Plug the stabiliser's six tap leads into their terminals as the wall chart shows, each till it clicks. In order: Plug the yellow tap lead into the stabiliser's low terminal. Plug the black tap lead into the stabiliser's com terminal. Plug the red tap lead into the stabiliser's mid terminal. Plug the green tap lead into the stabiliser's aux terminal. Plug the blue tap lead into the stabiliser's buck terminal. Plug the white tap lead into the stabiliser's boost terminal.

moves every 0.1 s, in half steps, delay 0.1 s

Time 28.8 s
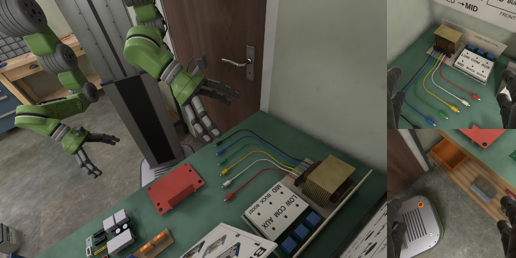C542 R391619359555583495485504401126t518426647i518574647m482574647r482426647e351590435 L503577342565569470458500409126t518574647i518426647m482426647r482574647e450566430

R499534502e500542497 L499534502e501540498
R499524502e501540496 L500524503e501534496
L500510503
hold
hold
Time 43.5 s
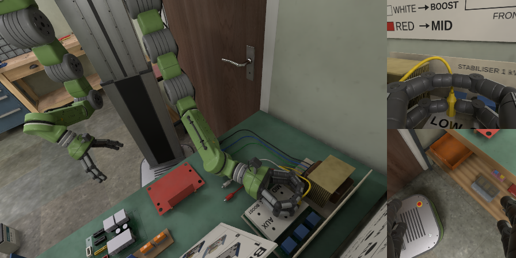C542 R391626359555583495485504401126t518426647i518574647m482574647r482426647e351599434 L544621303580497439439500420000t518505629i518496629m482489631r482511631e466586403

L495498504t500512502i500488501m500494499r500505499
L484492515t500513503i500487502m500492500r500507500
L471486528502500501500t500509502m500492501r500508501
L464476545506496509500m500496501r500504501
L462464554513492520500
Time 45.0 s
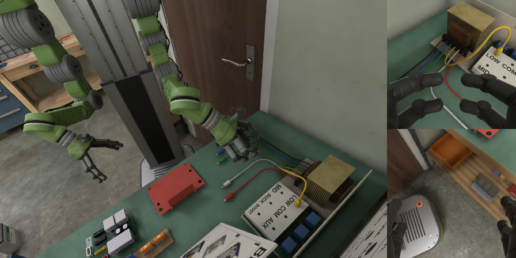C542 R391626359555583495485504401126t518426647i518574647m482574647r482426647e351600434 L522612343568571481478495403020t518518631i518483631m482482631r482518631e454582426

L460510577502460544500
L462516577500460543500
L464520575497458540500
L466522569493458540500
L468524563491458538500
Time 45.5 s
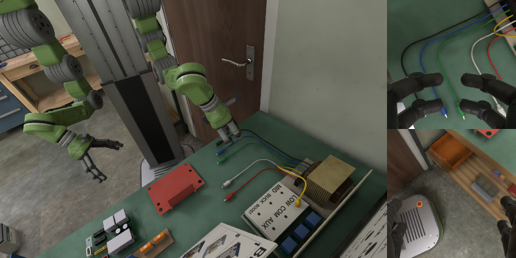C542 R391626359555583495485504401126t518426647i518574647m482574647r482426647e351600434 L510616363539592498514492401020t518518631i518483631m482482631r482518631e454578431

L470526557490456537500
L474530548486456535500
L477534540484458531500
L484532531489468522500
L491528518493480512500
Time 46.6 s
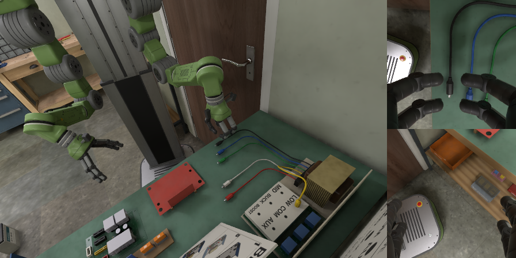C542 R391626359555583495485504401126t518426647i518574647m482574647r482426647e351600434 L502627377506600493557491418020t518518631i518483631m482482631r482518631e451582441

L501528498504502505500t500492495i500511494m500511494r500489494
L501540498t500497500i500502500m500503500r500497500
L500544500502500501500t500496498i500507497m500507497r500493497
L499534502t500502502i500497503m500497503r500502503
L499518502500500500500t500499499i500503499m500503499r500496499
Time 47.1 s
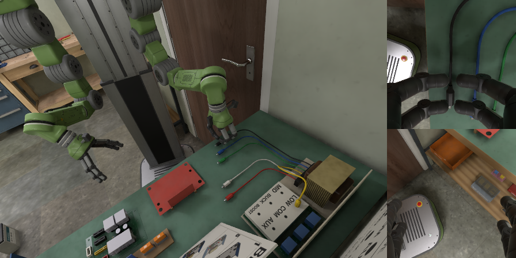C542 R391626359555583495485504401126t518426647i518574647m482574647r482426647e351600434 L502635377503600495557494418007t518512629i518489628m482489628r482511628e452584440

L499508502t500501502i500496503m500496503r500503503
L498506503m500496504r500503502
L495506506m500495504
L495504506r500502501
L496498505m500499500r500501500
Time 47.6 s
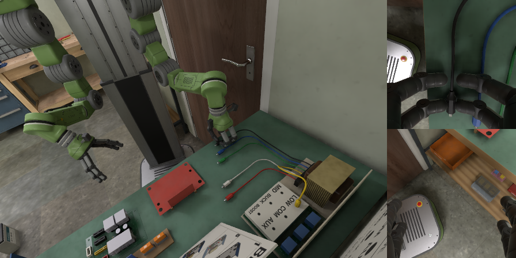C542 R391626359555583495485504401126t518426647i518574647m482574647r482426647e351600434 L501639377503600495557495418010t518513631i518487631m482487631r482513631e452585440

Lm500501499r500499500
Lr500499500
hold
Lt500498500i500502500m500502500r500498500
L499502502t500495500i500505500m500505500r500495500
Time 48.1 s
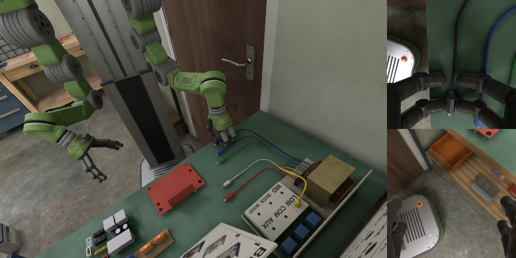C542 R391626359555583495485504401126t518426647i518574647m482574647r482426647e351600434 L501638378503600495557495418010t518513631i518487631m482486631r482513631e452585441

L499506502i500505500r500495500
Lt500496500i500505500m500499500r500500499
L500504503t500496500i500505500m500499500
Lt500496500i500505500
Lt500496500i500506500
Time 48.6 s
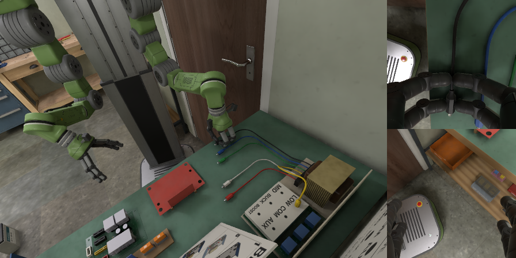C542 R391626359555583495485504401126t518426647i518574647m482574647r482426647e351600434 L501639378503600495557494418000t518507631i518493631m482487631r482512630e452585441

L499502502t500500499i500507499r500501501
Lt500497497i500506496m500504498r500497499
Lt500489491i500517487m500516491r500485492
Lt500481486i500525478m500525483r500476483
Lt500479483i500528474m500527479r500473480
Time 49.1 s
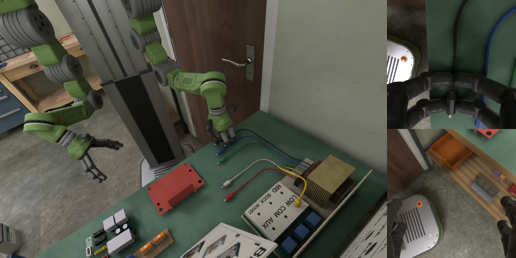C542 R391626359555583495485504401126t518426647i518574647m482574647r482426647e351600434 L501639378503600495557494418000t518508632i518494632m482488630r482512630e452585441

Lm500526480
hold
L499486502
L500462500
L504440495504508495500
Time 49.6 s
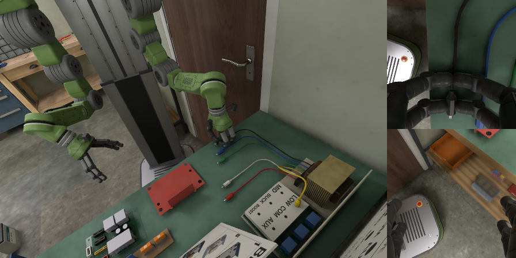C542 R391626359555583495485504401126t518426647i518574647m482574647r482426647e351600434 L501639378503600496557495418000t518507631i518494631m482489629r482511630e452585441

L504432491510522487500
L505430484514534478500
L507434478515538474500
L509442474514540471500
L513448470511540468500
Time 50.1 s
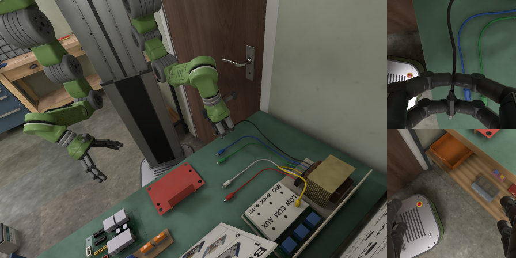C542 R391626359555583495485504401126t518426647i518574647m482574647r482426647e351600434 L503623375515599501540495408000t518507631i518494631m482489629r482511630e453579437

L513454462508538466500
L515460456505536466500
L517464450504536465500
L520470447502536464500
L523476440498536463500
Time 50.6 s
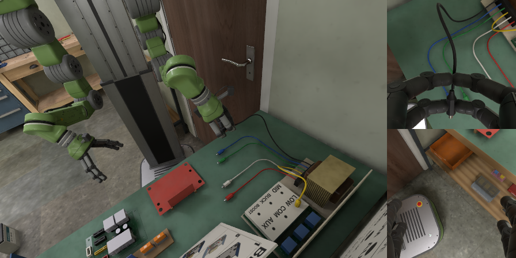C542 R391626359555583495485504401126t518426647i518574647m482574647r482426647e351600434 L507610364544590498503496400000t518507631i518494631m482489629r482511630e452577433

L525484434495534464500e495512496
L527488428492534461500
L528494423490534460500
L531500418486532462500
L535506414483530462500
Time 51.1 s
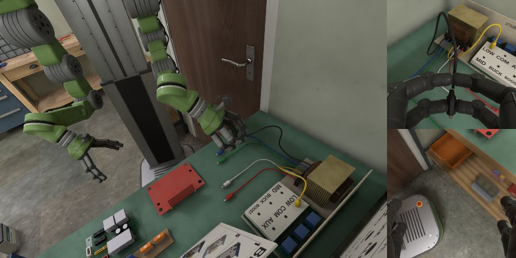C542 R391626359555583495485504401126t518426647i518574647m482574647r482426647e351599434 L515604343571566475468499405000t518507631i518494631m482489629r482511630e452581431

L536512412482528461500
L535518414479528462500
L536522415476526462500
L538526416473524462500
L535528424474522465500
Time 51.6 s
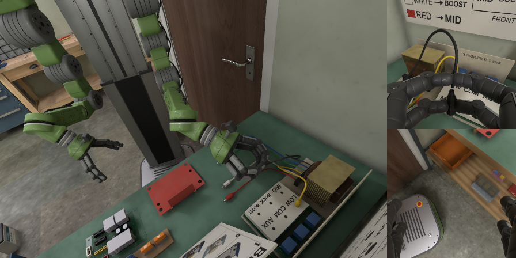C542 R391626359555583495485504401126t518426647i518574647m482574647r482426647e351599434 L525607318579533448445501416000t518507631i518494631m482489629r482511630e454587424

L531530438476518472500
L527530448478514476500
L524530455484512481500
L522528464490508490500
L517518478
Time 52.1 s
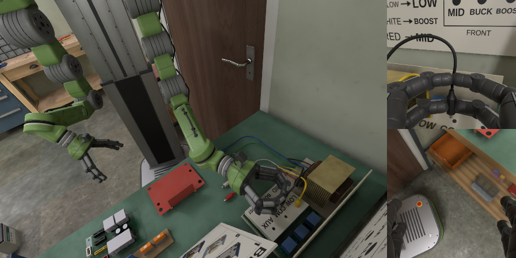C542 R391626359555583495485504401126t518426647i518574647m482574647r482426647e351599434 L533613299575501434434501425000t518507631i518494631m482489629r482511630e460590410

hold
L502500501
hold
hold
L500500503
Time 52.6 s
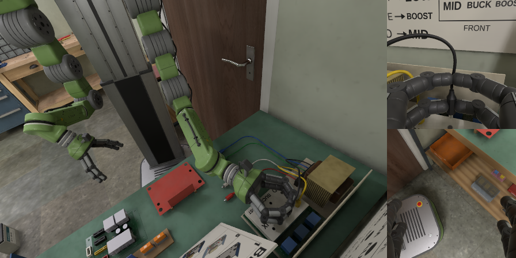C542 R391626359555583495485504401126t518426647i518574647m482574647r482426647e351599434 L535616296574498433433500426000t518507631i518494631m482489629r482511630e463588405

L499506504
L496512505
L498512503m500526480
L499510502
L499510502
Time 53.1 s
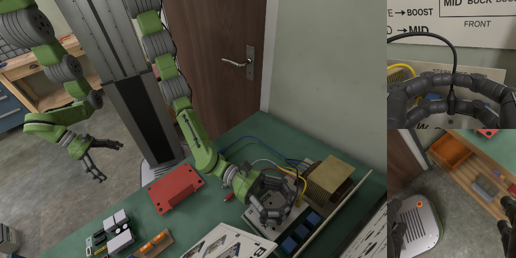C542 R391626359555583495485504401126t518426647i518574647m482574647r482426647e351599434 L534618296574499433433500426000t518507631i518494631m482489629r482511630e463588405

L499512502
L500512503
L500512503
L498516503r500473479
L498518503
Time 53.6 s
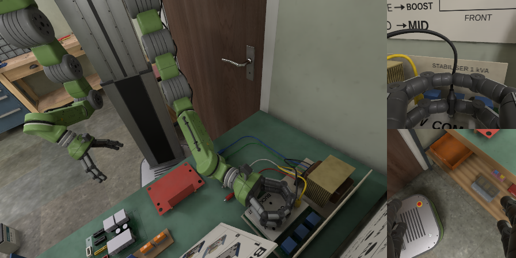C542 R391626359555583495485504401126t518426647i518574647m482574647r482426647e351599434 L535621296574498433433500426000t518507631i518494631m482489630r482511630e464586403

L496518505
L496520505
L496522505
L496520505
L496520505
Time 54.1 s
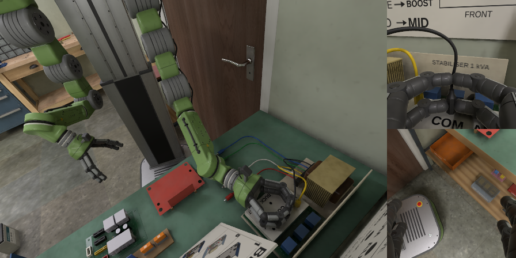C542 R391626359555583495485504401126t518426647i518574647m482574647r482426647e351599434 L535623296574498433433499426000t518507631i518494631m482489630r482511630e465585400

L498522506
hold
hold
L500500503
L498496506
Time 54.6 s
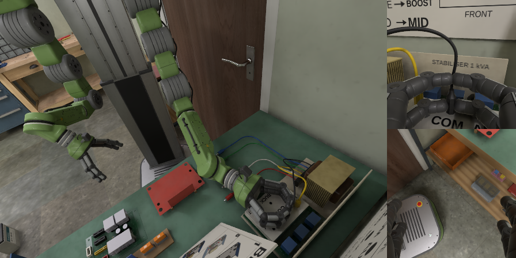C542 R391626359555583495485504401126t518426647i518574647m482574647r482426647e351599434 L535623296574498433433499426000t518507631i518494631m482489630r482511630e465584400

Lm500527479
L496496505
hold
hold
L498498503
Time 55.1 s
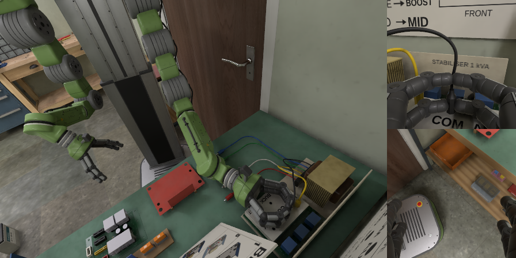C542 R391626359555583495485504401126t518426647i518574647m482574647r482426647e351599434 L534623296574499433433500426000t518507631i518494631m482489630r482511631e464586402

Lt500486488i500522482m500521485r500479484
L498500503t500499495i500505493m500507494r500493494
L496498505t500509499i500490499m500495500r500505500
L485494516t500511499i500487499m500493500r500507500
L474486528502498501500t500511501i500486501m500492501r500507500
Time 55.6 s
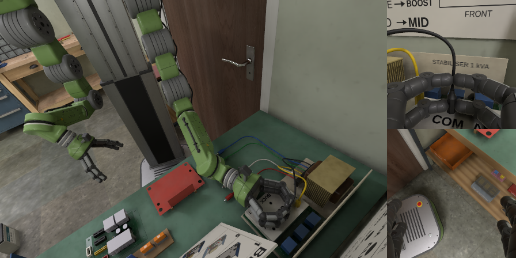C542 R391626359555583495485504401126t518426647i518574647m482574647r482426647e351599434 L534623297574498433433500426000t518509629i518494629m482489630r482513630e464586403

L470474537507494508500t500505501i500493501m500495501r500504500
L468464539514490515500t500501501i500498501
L472464534519484524500m500501500
L478470523523478532500t500499500i500501500m500501500r500499500
L481478516527474538500
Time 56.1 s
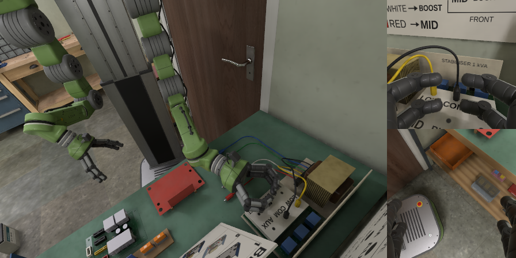C542 R391626359555583495485504401126t518426647i518574647m482574647r482426647e351599434 L527616306578513439438500421022t518519631i518481631m482482631r482519630e456591416

L482484514527472538500
L482486514524470538500
L481486516521468538500
L480488517518466539500
L480492517517466538500
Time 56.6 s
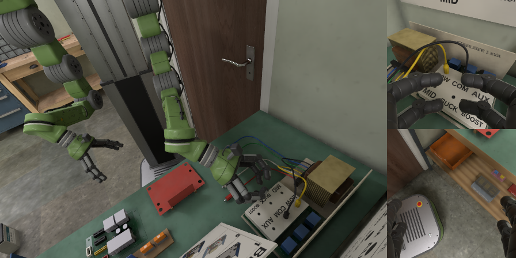C542 R391626358555583495485504401126t518426647i518574647m482574647r482426647e351599434 L522613311579551466460501408020t518518631i518482631m482482631r482518630e456582407

L481496516514464538500
L481500516511462538500
L479500514508462536500
L478502516507460538500
L478508516504460538500
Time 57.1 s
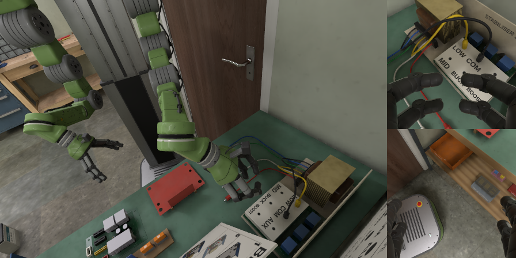C542 R391626359555583495485504401126t518426647i518574647m482574647r482426647e351599434 L516614315563578496489504401020t518518631i518482631m482482631r482518630e460570393

L479510514501460536500
L479514514499460534500
L481516516496460535500
L482520514493460532500
L483522512492460531500
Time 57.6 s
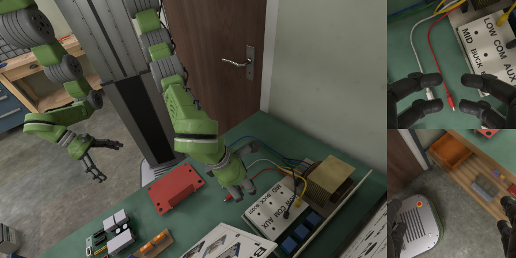C542 R391626359555583495485504401126t518426647i518574647m482574647r482426647e351599434 L509618319532594514524507403020t518518631i518482631m482482631r482518630e467561384

L484524511490460530500
L487524510487460528500
L490524510490470520500
L492524507493482512500
L495516504
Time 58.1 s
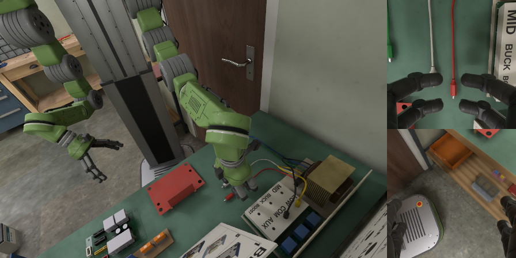C542 R391626359555583495485504401126t518426647i518574647m482574647r482426647e351599434 L505624322504599512553509416020t518518631i518482631m482482631r482518630e473562386

hold
hold
hold
L500510500
L500524500501502498500
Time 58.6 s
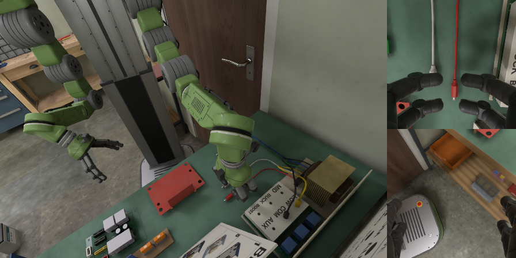C542 R391626359555583495485504401126t518426647i518574647m482574647r482426647e351599434 L504628322499599510557509418020t518518631i518482631m482482631r482518630e474563386

L498536499
L497542500
L499534502498500499500
L499524502
L499512502
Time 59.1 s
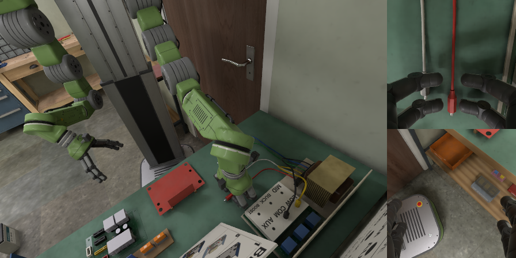C542 R391626359555583495485504401126t518426647i518574647m482574647r482426647e351599434 L504637321500599511556509418020t518518631i518482631m482482631r482518630e474564385

hold
hold
hold
Lt500495500i500505500m500505500r500496500
L499500502
Li500505500m500505500r500496500
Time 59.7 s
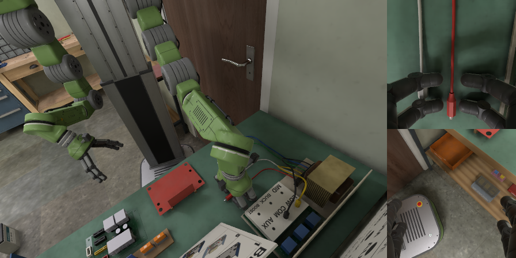C542 R391626359555583495485504401126t518426647i518574647m482574647r482426647e351599434 L504639321500599511556509418018t518517631i518483631m482483631r482517630e474565385

Lt500497500i500505500m500505500r500496500
Lt500497500i500505500m500505500r500495500
Lt500497500i500505500m500500499r500501500
Lt500496500i500505500m500499499r500501500
Lt500496500i500505500
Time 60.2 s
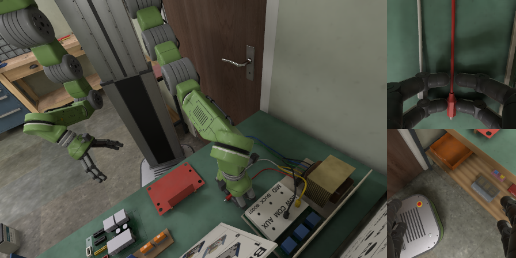C542 R391626359555583495485504401126t518426647i518574647m482574647r482426647e351599434 L504639321500599511556509418006t518511631i518490631m482488631r482513631e474565385

Lt500496500i500504500
Lt500496500
Lt500496500i500506500
Lt500495499i500506499
Lt500499498i500503498m500501500r500499499
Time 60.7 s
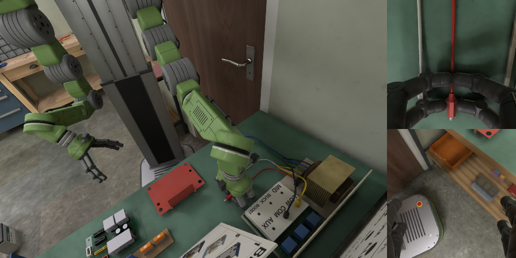C542 R391626359555583495485504401126t518426647i518574647m482574647r482426647e351599434 L504639321500599511556509418000t518507632i518494632m482487630r482514631e474565385

Lt500491493i500513491m500511495r500488494
Lt500484487i500523481m500521486r500478486
Lt500479482i500529473m500528479r500472479
Lr500473480
Lt500479482
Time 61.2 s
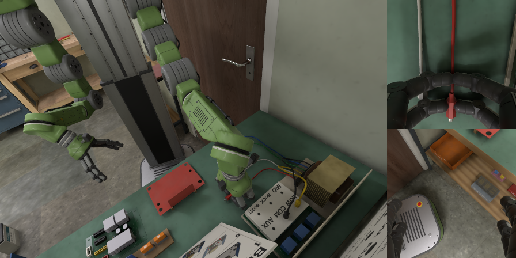C542 R391626359555583495485504401126t518426647i518574647m482574647r482426647e351599434 L504639321500599511556509418000t518507632i518495632m482489630r482512630e474565385

hold
hold
L500478503502504497500
L502458501503510492500
L504450498508524483500i500528475
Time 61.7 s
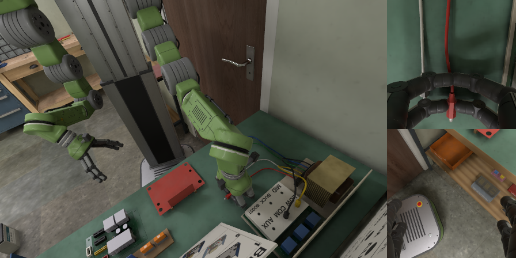C542 R391626359555583495485504401126t518426647i518574647m482574647r482426647e351599434 L504637321501599512555509417000t518506632i518496631m482489630r482512630e473565385

L507454498514534475500
L508458496513538470500
L510462497511540468500
L511464498508540466500
L514464498506538465500
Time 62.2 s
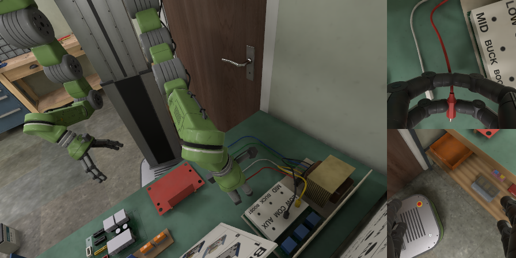C542 R391626359555583495485504401126t518426647i518574647m482574647r482426647e351599434 L508624320531594515527506404000t518505631i518496631m482489630r482512630e467563384

L516468499505538464500
L518472499502538461500
L522476501499536462500
L523478502497534460500
L526480502494534461500
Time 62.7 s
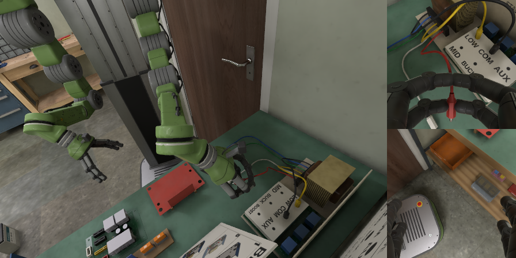C542 R391626359555583495485504401126t518426647i518574647m482574647r482426647e351599434 L514616319564577499494504400000t518505631i518496631m482489630r482512630e459571394

L529482504490534460500
L534484505487534460500
L536488505486532459500
L536494505484530458500
L538498503481530458500
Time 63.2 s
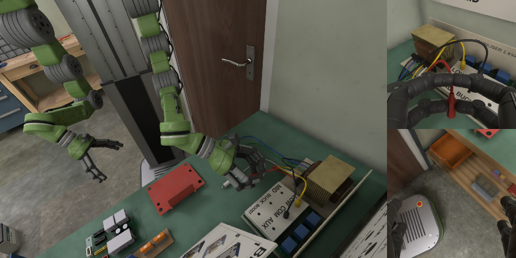C542 R391626359555583495485504401126t518426647i518574647m482574647r482426647e351599434 L523611318582548470465502406000t518505631i518496631m482489630r482512630e455584411

L540500500478528459500
L541506498476526459500
L536512495473524460500
L533520490473524462500r500473480
L529526482481518476500
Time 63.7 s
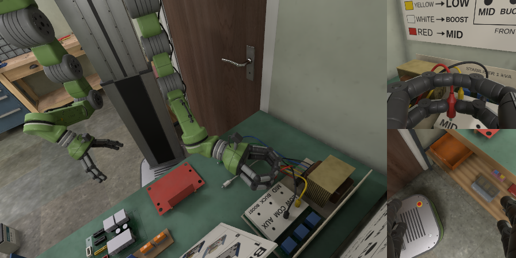C542 R391626359555583495485504401126t518426647i518574647m482574647r482426647e351599434 L533610317584511447446501416000t518505631i518496631m482490630r482512630e456593423

L526526479490510487500
L515516486
hold
hold
hold
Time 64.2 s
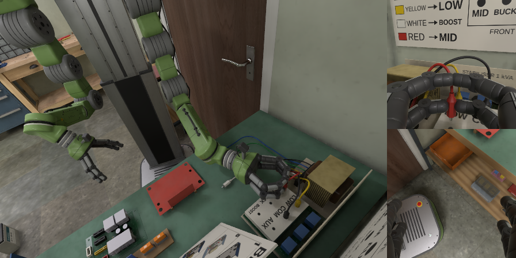C542 R391626359555583495485504401126t518426647i518574647m482574647r482426647e351599434 L538615312579496439439500421000t518505631i518496631m482490630r482512630e459594418

hold
hold
L500500500
L499506502
L498510503
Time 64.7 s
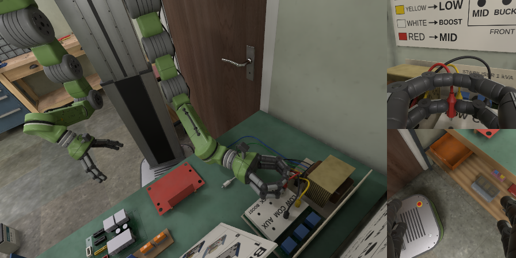C542 R391626359555583495485504401126t518426647i518574647m482574647r482426647e351599434 L538615312579496439439500421000t518505631i518496631m482489630r482512630e459594418

L498512503
L499512502
L500512500
L500512500
L499514502
